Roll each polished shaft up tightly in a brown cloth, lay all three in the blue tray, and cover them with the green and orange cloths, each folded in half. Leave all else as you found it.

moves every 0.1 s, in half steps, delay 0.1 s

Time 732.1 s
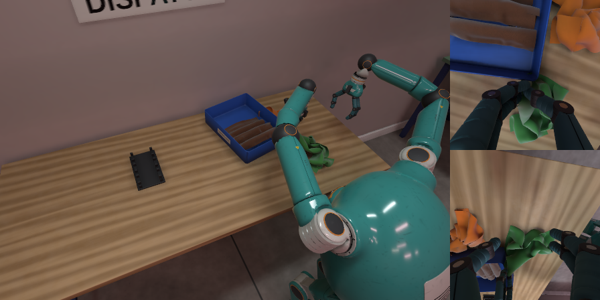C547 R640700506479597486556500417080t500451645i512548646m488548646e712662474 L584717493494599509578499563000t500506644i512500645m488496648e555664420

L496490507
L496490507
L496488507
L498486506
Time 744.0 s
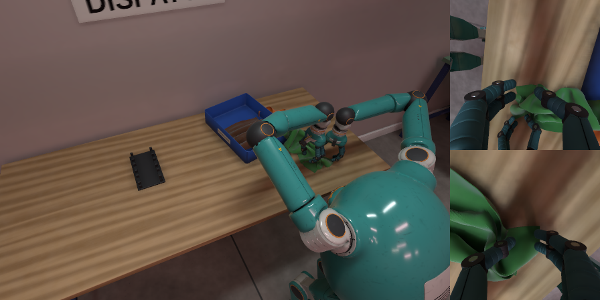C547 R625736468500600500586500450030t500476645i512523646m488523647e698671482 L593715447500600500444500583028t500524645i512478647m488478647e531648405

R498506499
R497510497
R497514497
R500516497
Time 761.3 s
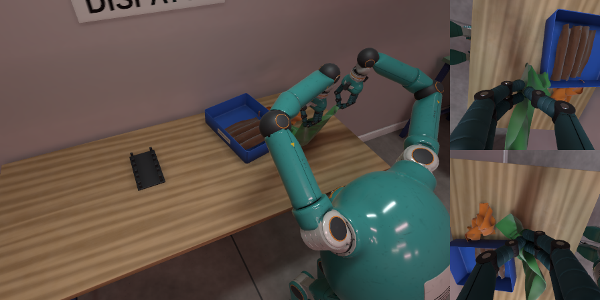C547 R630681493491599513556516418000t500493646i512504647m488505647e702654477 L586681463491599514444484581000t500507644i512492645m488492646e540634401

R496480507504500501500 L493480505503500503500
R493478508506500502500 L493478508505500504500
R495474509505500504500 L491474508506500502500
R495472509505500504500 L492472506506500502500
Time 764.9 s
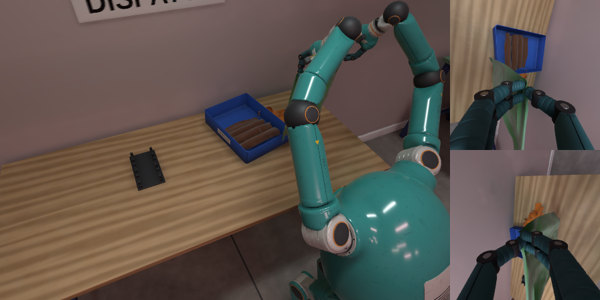C547 R623632509469584545547555431000t500494645i512500645m488505647e691638473 L574633475469583546453445569000t500507644i512492645m488492645e554618393

hold
hold
hold
hold
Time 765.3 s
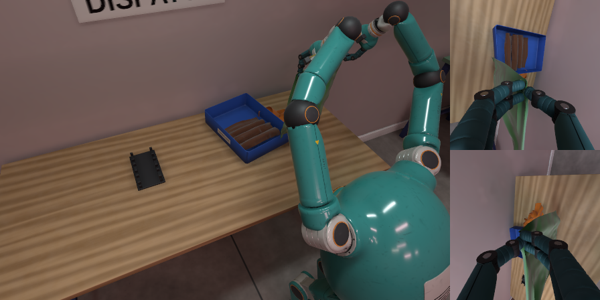C547 R623632509469584545547555431000t500494645i512500645m488505647e691638473 L574633475469583546453445569000t500507644i512492645m488492645e554618393

hold
hold
hold
hold
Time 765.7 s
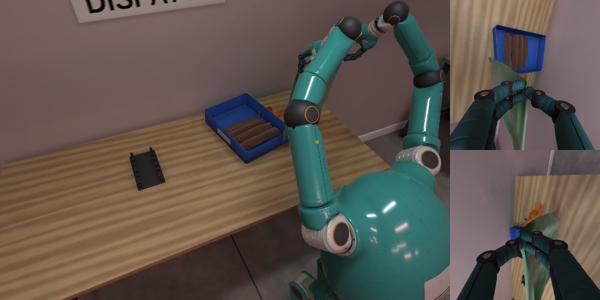C547 R623632509469584545547555431000t500494645i512500645m488505647e691638473 L574633475469583546453445569000t500507644i512492645m488492645e554618393

hold
hold
hold
hold
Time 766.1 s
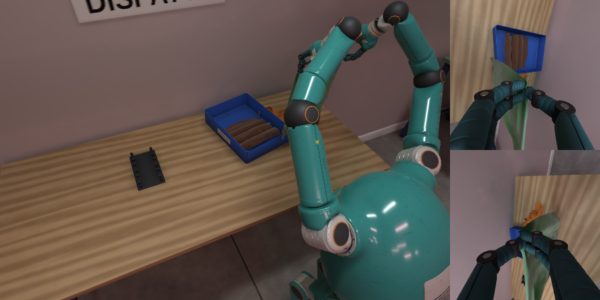C547 R623632509469584545547555431000t500494645i512500645m488505647e691638473 L574633475469583546453445569000t500507644i512492645m488492645e554618393

hold
hold
hold
hold
hold
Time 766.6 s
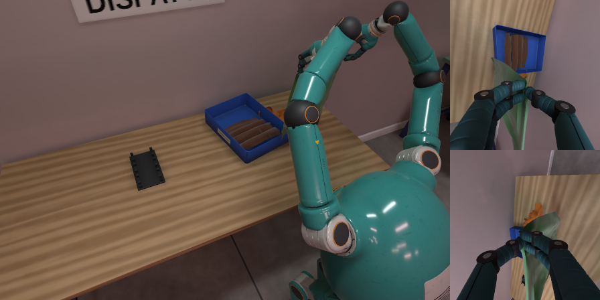C547 R623632509469584545547555431000t500494645i512500645m488505647e691638473 L574633475469583546453445569000t500507644i512492645m488492645e554618393

hold
hold
hold
hold
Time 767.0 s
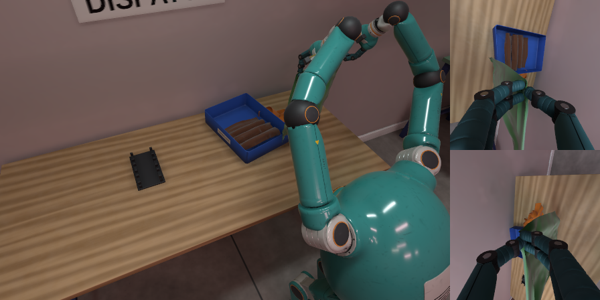C547 R623632509469584545547555431000t500494645i512500645m488505647e691638473 L574633475469583546453445569000t500507644i512492645m488492645e554618393

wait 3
R499504502 L499504502
R499508502 L499508504
R499514504498500499500 L499512507497500500500
R499518507 L500516506496500499500
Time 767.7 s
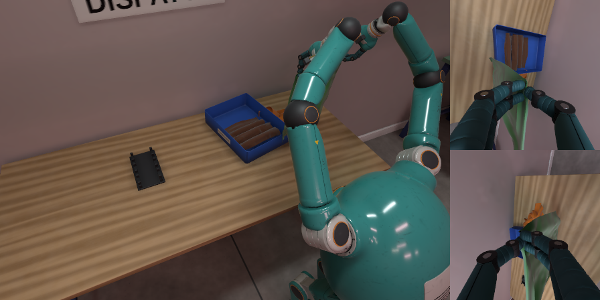C547 R623634509470584545547555431000t500494645i512500645m488505647e692639473 L574634476469584546453445569000t500507644i512492645m488492645e554619394

R499522507497500497500 L501522508497500497500
R498524506496500499500 L501526508497500497500
R498528506496498499500 L501530508497500497500
R499532507497498497500e510508501 L502532507497500497500
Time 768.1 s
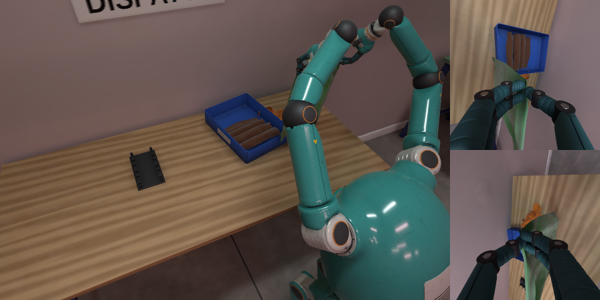C547 R623638511471585544547553429000t500494645i512500645m488505647e692640474 L574638477470585544452447570000t500507644i512492645m488492645e554620395

R500534506495500496500e510508501 L503532505495500496500
R500534500494500498500e509510502 L503534505494500498500
R502536501494500498500e510512504 L505534504494500498500
R504538501495500496500 L503536503495500496500
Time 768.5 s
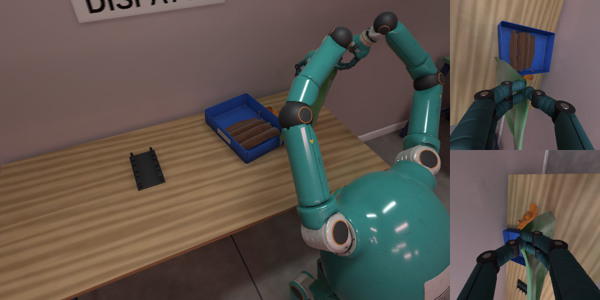C547 R623646512472587540549549428000t500494645i512500645m488505647e695643474 L575647479472587540451451572000t500507644i512492645m488492645e551624398

R504534498495500496500 L506534500495500496500
R504534495493500496500 L505536497494500495500
R507532492493500496500 L508532494495500496500
R508530491495500496500 L508530491494500498500
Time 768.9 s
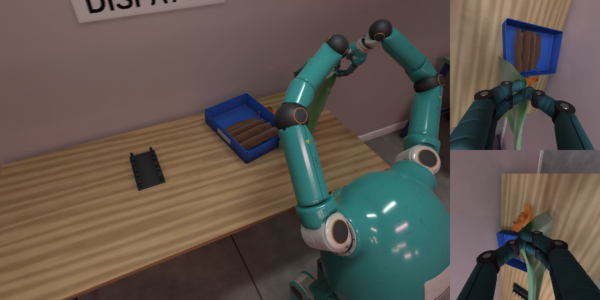C547 R624654511475590536550544426000t500494645i512500645m488505647e697646475 L576654478475590537449456574000t500507644i512492645m488492645e548626399

R509528489495500496500 L509528489494500498500
R509526489494500498500 L509526489495500496500
R508522491 L508522491497500497500
R505518491497500497500 L507518492497500497500
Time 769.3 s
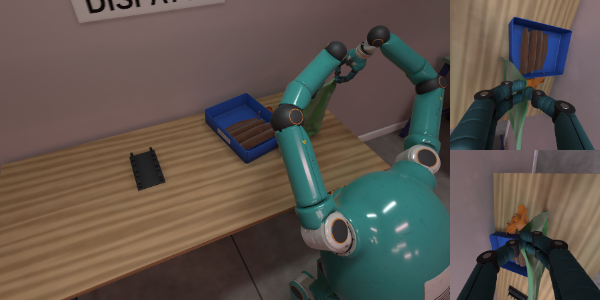C547 R626660509477591533551540424000t500494645i512500645m488505647e700648475 L578660476477591534449459575000t500507644i512492645m488492645e546628399

R504512493 L504512493
R504510495 L502508494498500499500
R503504497 L503504497
hold
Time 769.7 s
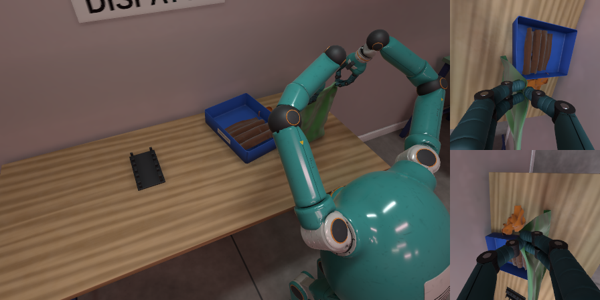C547 R626662508478592533552539424000t500494645i512500645m488505647e701648475 L578663475478592533448461576000t500507644i512492645m488492645e546628399

hold
hold
hold
hold
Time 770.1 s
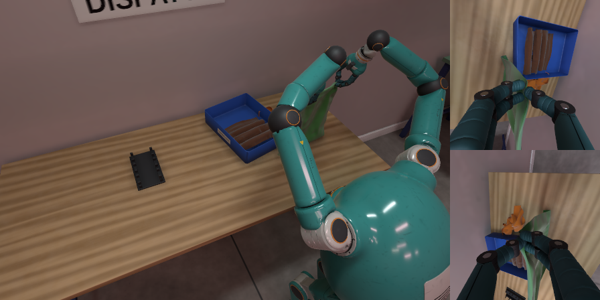C547 R627662508478592533552539424000t500494645i512500645m488505647e701648474 L579663475478592533448461576000t500507644i512492645m488492645e546628399

hold
hold
hold
hold
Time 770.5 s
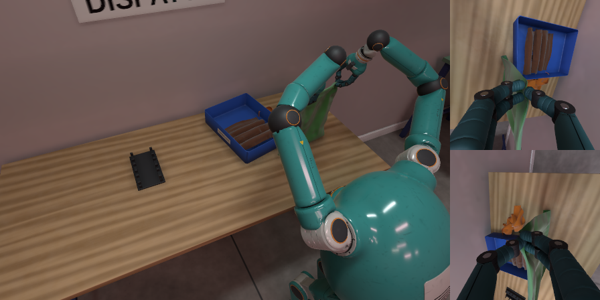C547 R627662508478592533552539424000t500494645i512500645m488505647e701648474 L579663475478592533448461576000t500507644i512492645m488492645e546628399

hold
hold
hold
R504506495498500499500 L502506494498500499500
R508512488 L506512490
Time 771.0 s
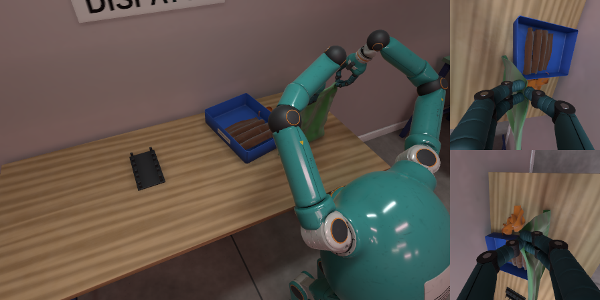C547 R627662507478592533552539424000t500494645i512500645m488505647e701648474 L579663475478592532448461576000t500507644i512492645m488492645e545628399

R509518484496500499500 L509516484496500499500
R510518482496500499500 L512518481496500499500e494498495
R513522479495500496500 L513522479497500497500e492498493
R516524476495500496500e519502490 L514524478495500496500
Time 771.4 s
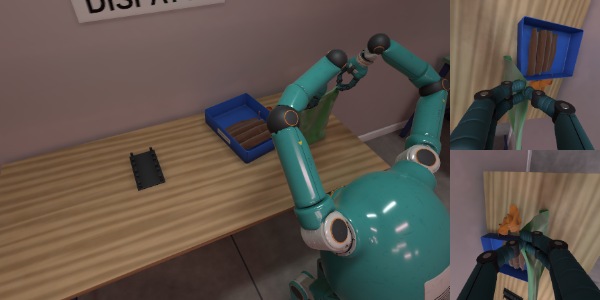C547 R629666504479593530552537423000t500494645i512500645m488505647e704650473 L581667471479593530448463577000t500507644i512492645m488492645e544628398

R517528475494500498500 L516528476494500498500
R518526473494500498500 L517528475494500498500
R517530472493500496500 L517530472494500495500
R517530472494500495500 L517530472494500495500
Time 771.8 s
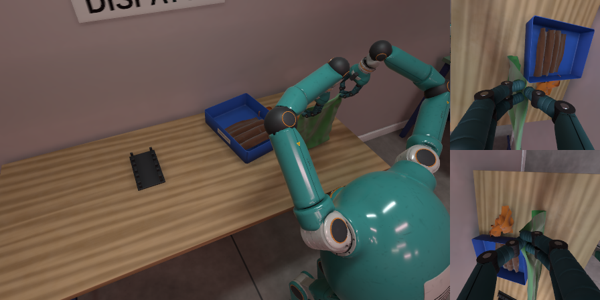C547 R632672498482595527553532421000t500494645i512500645m488505647e709651471 L585673465482595527447467578000t500507644i512492645m488492645e541629398

R518532471494500495500 L518532471493500496500
R521532470494500498500 L518532471493500496500
R519532469494498498500 L519532472494500495500
R518532471493500496500 L519532472494500495500
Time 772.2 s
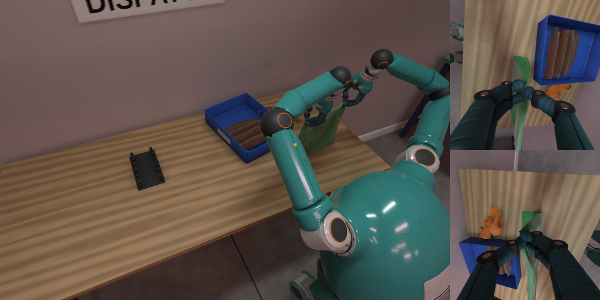C547 R637679492484596523554528420000t500494645i512500645m488505647e714653469 L588680459485596522446473580000t500507644i512492645m488492645e539631398

R518532471493500496500 L518532471493500496500
R518532471493500496500 L518532471494500498500
R519530472494500495500 L519530472495500496500
R518528473494500495500 L518528473495500496500
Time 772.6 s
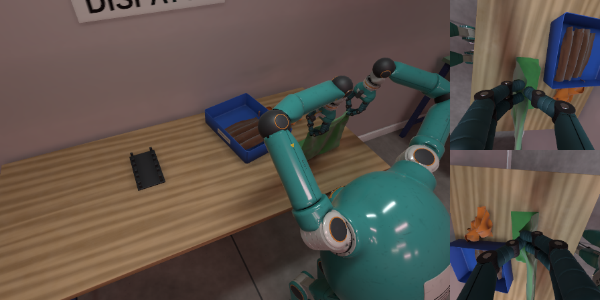C547 R640686485487598518555522419000t500494645i512500645m488505647e718654466 L593687452487597518445478581000t500507644i512492645m488492645e538632399

R516526476494500498500 L514528475495500496500
R514526478494500498500 L514526478494500498500
R514524478495500496500 L513524479494500498500
R513520479495500496500 L513522482495500496500
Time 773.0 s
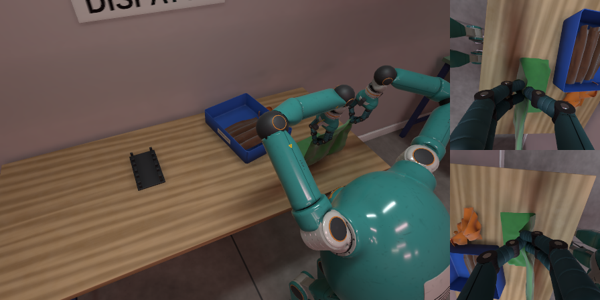C547 R644692480490598515555518418000t500494645i512500645m488505647e721655464 L596693447490598515445482581000t500506644i512492645m488492645e538634400

R510518482 L510518485497500497500
R508514488497500500500 L506512487497500497500
R505508494 L505508491
hold
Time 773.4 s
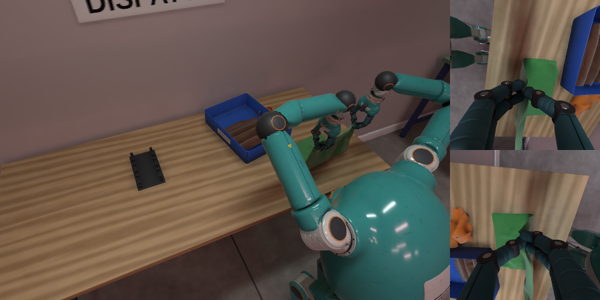C547 R646696477491599513555515418000t500494645i512500645m488505647e723655462 L598696444492599513444485582000t500506644i512492645m488492645e537635400

hold
hold
hold
hold
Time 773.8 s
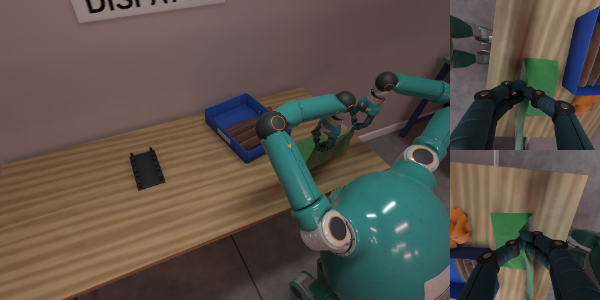C547 R646696477491599512555515418000t500494645i512500645m488505647e723655462 L598696444492599512444485582000t500506644i512492645m488492645e537635400

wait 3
L499500502
R499500502 L497500503 B499500500
R496500505 L496500505 B497500500
R495500506 L493500505 B496499500
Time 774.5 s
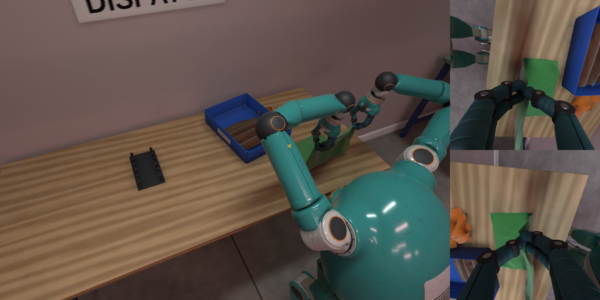C547 R646696477491599512555515418000t500494645i512500645m488505647e723655462 L598696444492599512444485582000t500506644i512492645m488492645e537635400

R493500508 L492500506 B495499500
R491500511 L491500511 B493499500
R487500512 L489500512 B491499500
R487500512 L488498511 B490498500
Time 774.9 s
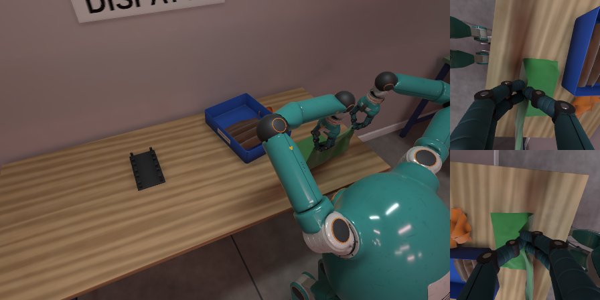C547 R646696477491599512555515418000t500494645i512500645m488505647e723655462 L598696444492599512444485582000t500506644i512492645m488492645e538636398

R487500515 L487500512 B490498500
R485500517 L484500518 B489498500
R481500518 L481500521 B488497500
R480500520 L480500520 B486497500
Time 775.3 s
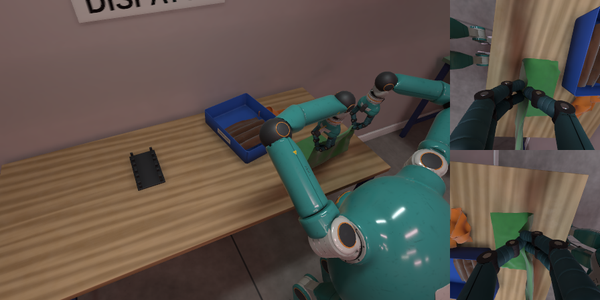C547 R646696477491599512555515418000t500494645i512500645m488505647e723655462 L598696444492599512444485582000t500506644i512492645m488492645e541637394

R481500521 L483500520 B486498500
R480500520e478494513 L480500520 B485498500
R479500521 L477500523 B485497500
R477500523 L477502523 B484497500
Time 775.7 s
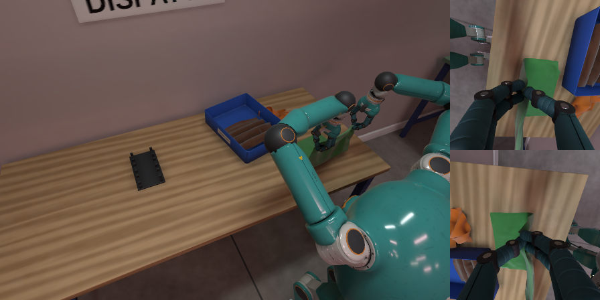C547 R646696476491599512555515418000t500494645i512500645m488505647e723655460 L598696444492599512444485582000t500506644i512492645m488492645e543639391

R479502524 L479500524 B483497499
R479500524501500498500 L477498523 B483497499
R477498523 L477500523 B484497500
R476500524 L476502524 B484497500
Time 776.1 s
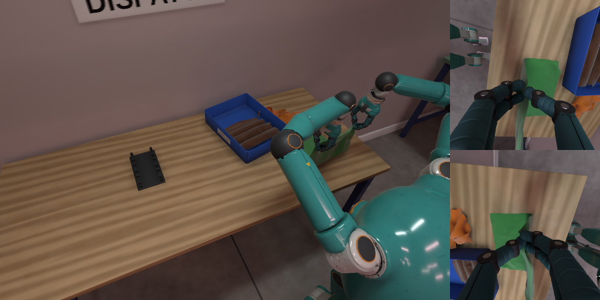C547 R646696476492599512555515418000t500494645i512500645m488505647e723655458 L598696444492599512444485582000t500506644i512492645m488492645e547640386

R476500524 L476500524 B484497500
R477500523 L477500523 B484497500
R479500521 L481500521 B485497500
R480500523 L481500521 B485497500
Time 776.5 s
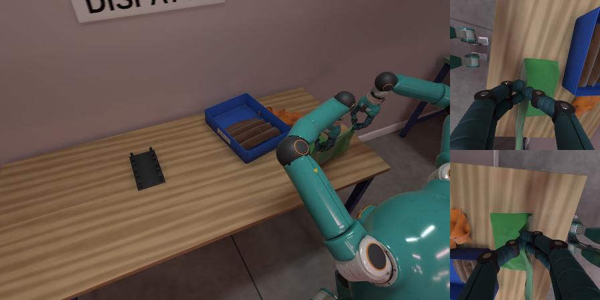C547 R646696476492599512555515418000t500494645i512500645m488505647e722656456 L598696444492599512444485582000t500506644i512492645m488492645e552643381

R481500521 L480500520 B486497500
R483500520502500501500 L481500518 B487498500
R483500517 L483500517 B488498500
R483500517e482496505 L483502517 B489498500
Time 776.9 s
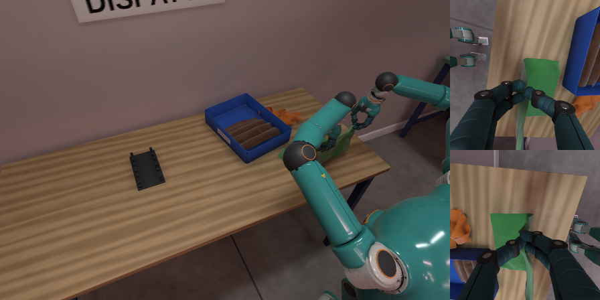C547 R646696476491599513555515418000t500494645i512500645m488505647e722656454 L598696443492599513444485582000t500506644i512492645m488492645e556644377

R485500514e483494504 L485502517e504498501 B490498500
R488500514 L488500514 B491498500
R491500511 L491498511 B492498500
R491500511 L491500511 B493499500
